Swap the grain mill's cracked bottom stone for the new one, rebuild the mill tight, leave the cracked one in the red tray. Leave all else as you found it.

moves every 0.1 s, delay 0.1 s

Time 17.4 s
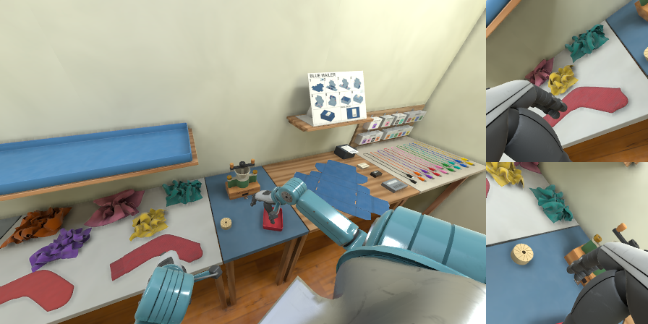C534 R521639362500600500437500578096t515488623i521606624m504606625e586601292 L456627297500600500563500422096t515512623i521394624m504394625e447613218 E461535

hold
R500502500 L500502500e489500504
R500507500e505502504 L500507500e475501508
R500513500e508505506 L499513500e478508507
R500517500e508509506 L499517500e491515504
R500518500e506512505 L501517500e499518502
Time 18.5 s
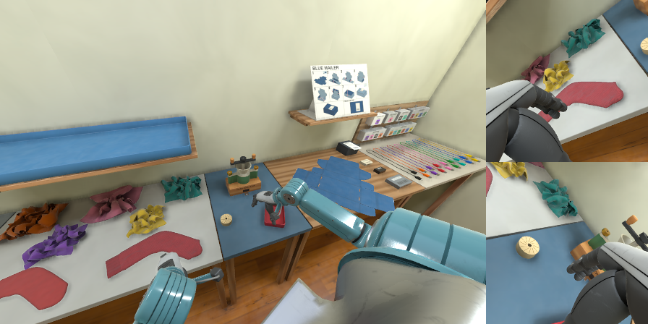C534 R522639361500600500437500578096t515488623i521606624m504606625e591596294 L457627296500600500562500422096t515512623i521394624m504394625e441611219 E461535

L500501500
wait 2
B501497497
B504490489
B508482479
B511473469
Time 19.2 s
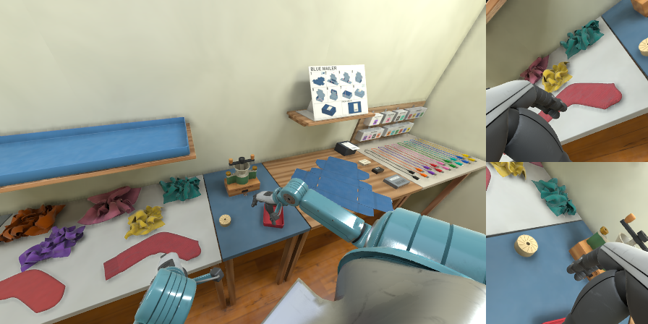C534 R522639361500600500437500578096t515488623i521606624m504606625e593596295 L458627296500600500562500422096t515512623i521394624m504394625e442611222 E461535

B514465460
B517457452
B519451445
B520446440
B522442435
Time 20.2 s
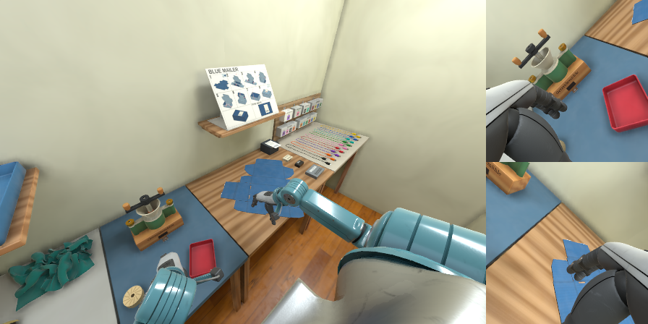C534 R522639361500600500437500578096t515488623i521606624m504606625e595596295 L457627296500600500562500422096t515512623i521394624m504394625e443611224 E461535

B521443436
B519447441
R500500499 B518453447
B516460454
B513468463
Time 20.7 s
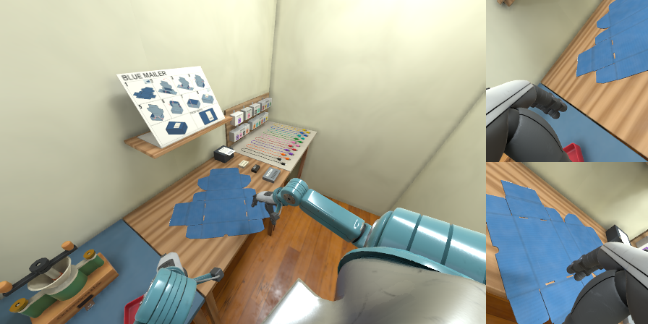C534 R522639360500600500437500578096t515488623i521606624m504606625e593596294 L457627296500600500563500422096t515512623i521394624m504394625e442611222 E461535

B510476472
B507484481
B503492491
hold
hold
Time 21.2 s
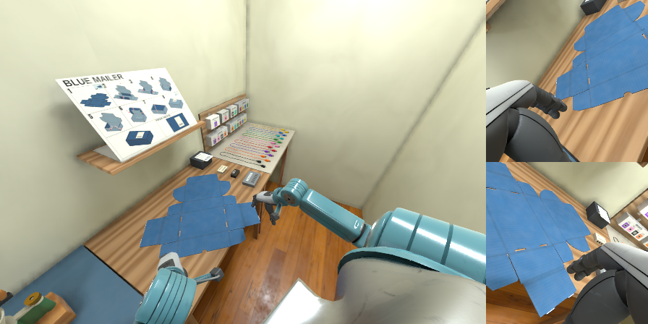C534 R522639360500600500437500578096t515488623i521606624m504606625e591596293 L457627296500600500563500422096t515512623i521394624m504394625e441611218 E461535

hold
hold
hold
hold
hold
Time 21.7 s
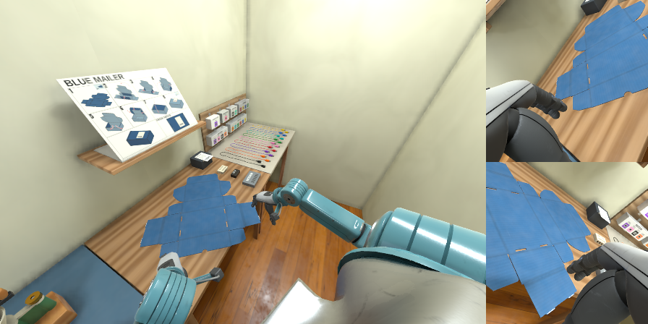C534 R522639361500600500437500578096t515488623i521606624m504606625e591596294 L457627296500600500562500422096t515512623i521394624m504394625e441611219 E461535

E503501
E518503
E543508
E575513
E605518
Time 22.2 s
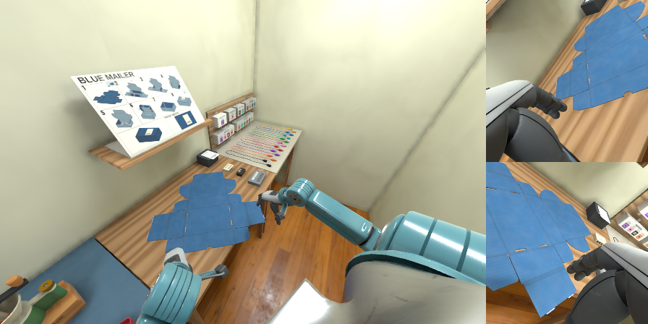C535 R536639358500600500446500584096t515488623i521606624m504606625e598596284 L465627300500600500554500416096t515512623i521394624m504394625e440611226 E467536

E630523
E647526
E656528
E656527
E647526
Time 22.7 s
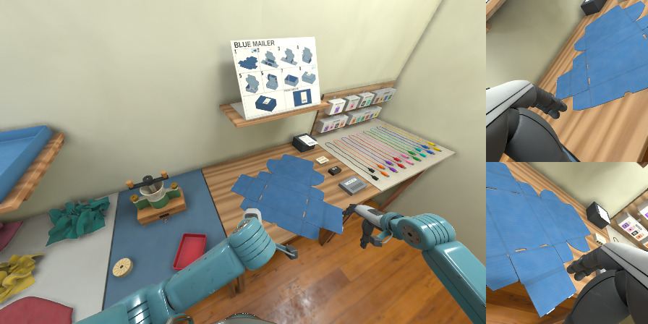C543 R613636301500600500517500598096t515488623i521606624m504606625e609593205 L522624307500600500483500402096t515512623i521394624m504394625e453608268 E510543

E630523
E605519
E574513
hold
hold
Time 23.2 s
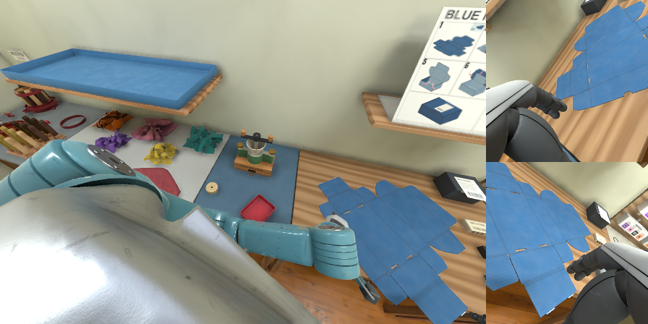C549 R633634224500600500571500570096t515488623i521606624m504606625e574591149 L562622282500600500429500430096t515512623i521394624m504394625e484606290 E545550

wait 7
Li501500500m501500500
Li502500500m502500500
Li502500500
hold
hold
hold
hold
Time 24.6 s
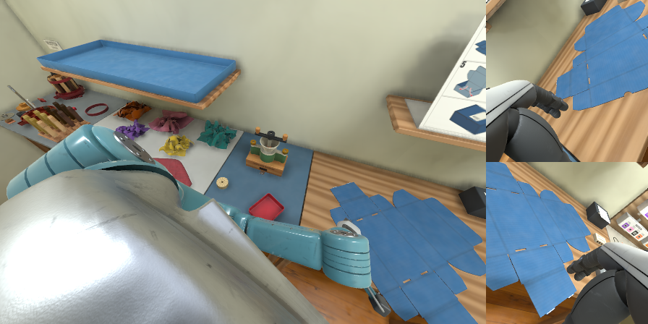C549 R633634220500600500574500568096t515488623i521606624m504606625e571591146 L564622280500600500426500432096t515512623i523395624m506394625e486606291 E547550

hold
L500502505500501502500
L499507516501504505500
L498512530501507508500
L496515544501510511500
L494514558500512513500
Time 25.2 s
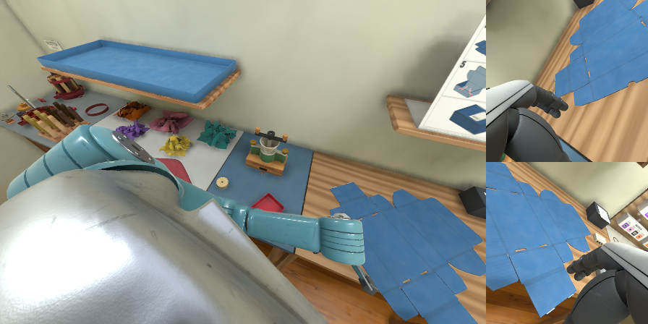C549 R633634220500600500574500568096t515488623i521606624m504606625e571591146 L563626291489599502421492439096t515512623i523395624m506394625e485605298 E547550

L491509570499513513500e492485545
L489500579497513511500e489480550
L487488584495514507500e487476550
L485476585494514502500e484472548
L484463583494513497500e482469545
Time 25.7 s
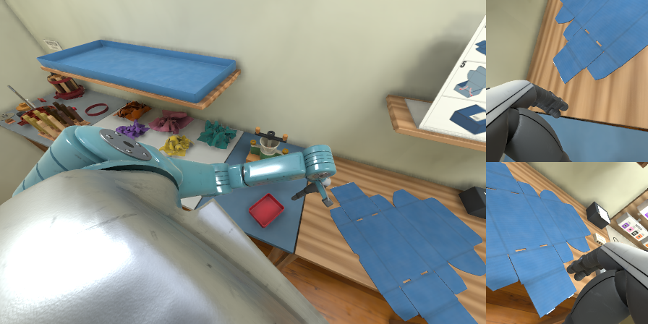C549 R633634220500600500574500568096t515488623i521606624m504606625e571591146 L556624332474596501411476461096t515512623i523394624m506394625e479594323 E547550

L483453578494512493500e481468541
L483447569496511489500e481469535
L484445558498509487500e481471528
L485449546500508486500e483475521
L487458534501506488500e486481515
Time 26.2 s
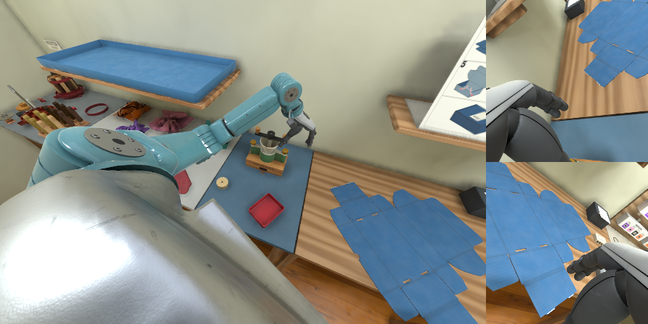C549 R633634220500600500574500568096t515488623i521606624m504606625e571591146 L549597366493600499402492480096t515512623i523394624m506394625e469578340 E547550

L491472522501504492500e490487509
L496486510
L499496502
L500500500
hold
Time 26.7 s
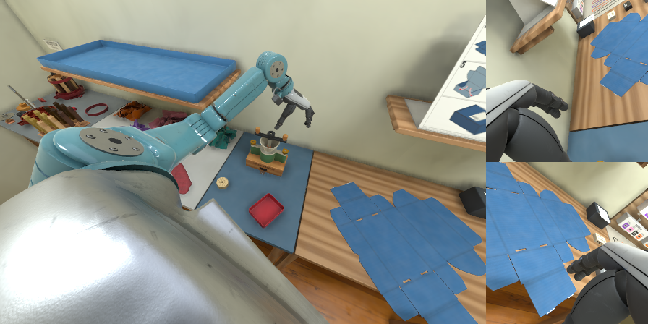C549 R633634220500600500574500568096t515488623i521606624m504606625e571591146 L547589372500600500401500484096t515512623i523394624m506394625e467575343 E547550

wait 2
L498502505
L491505518
L483509534
L476513543
L473514542
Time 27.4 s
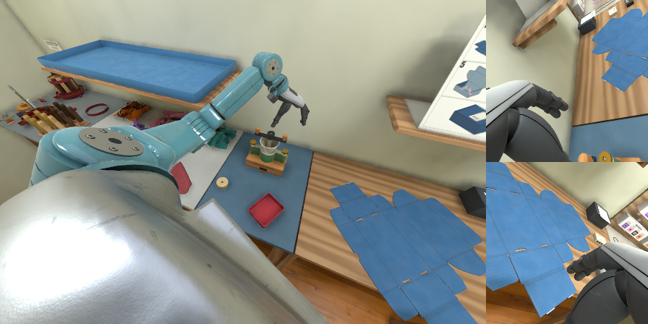C549 R633634220500600500574500568096t515488623i521606624m504606625e571591146 L542592382499600499401499484096t515512623i523394624m506394625e465573344 E547550

L477510533
L486506519
L495502508501500500500
hold
hold
